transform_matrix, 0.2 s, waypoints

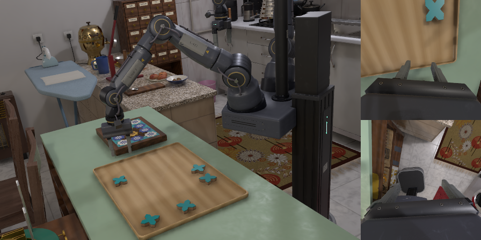R 396 -202 317, 0 0 -100, 0 -100 0, 110. L 345 609 69, -1 0 -100, 62 78 -1, 55. Base. Camera -731 1443 694, 62 -69 -36, -77 -63 -11
right matrix: 1.000 -0.001 -0.002 0.396 -0.001 -1.000 0.000 -0.202 -0.002 0.000 -1.000 0.317; gripper: 0.110
left matrix: -0.781 0.624 -0.005 0.345 0.624 0.781 -0.004 0.609 0.002 -0.006 -1.000 0.069; gripper: 0.055
base: 0.000 0.000 0.000

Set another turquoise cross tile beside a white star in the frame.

right matrix: 1.000 -0.001 -0.001 0.396 -0.001 -1.000 0.000 -0.202 -0.001 0.000 -1.000 0.317
left matrix: -0.828 0.561 -0.002 0.310 0.561 0.828 0.003 0.648 0.003 0.001 -1.000 0.069
